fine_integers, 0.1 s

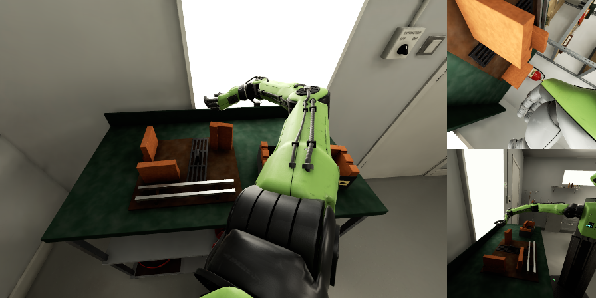R 484 -663 209, 95 -25 -19, 20 95 -25, 37, tips 15 21 124, 21 73 125, 4 73 125, -13 74 122. Base. Head -60 45. Camera 90 -71 598, 35 -62 -70, -87 -49 0
48407,-66266,20918,-8,17808,-3771,3749,1517,2070,12395,2087,7346,12528,386,7291,12527,-1255,7418,12171,0,0,0,-10535,7803

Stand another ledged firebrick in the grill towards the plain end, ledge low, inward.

45675,-64641,20922,-1189,18098,-2451,3756,1529,2041,12400,2084,7367,12525,386,7293,12531,-1257,7408,12172,13,0,-1,-10533,7808
